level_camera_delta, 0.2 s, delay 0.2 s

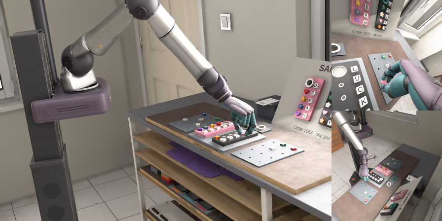R 220 556 1496, 0 100 0, 93 0 -38, 9, tips 15 34 124, 23 57 125, 6 58 125, -10 42 56, -22 42 51. Base. Camera 639, -3 29 96, 99 10 0

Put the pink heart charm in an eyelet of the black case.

R444506566500502501491t501508498i499496499m500496498r500500500l500500500 B500500500
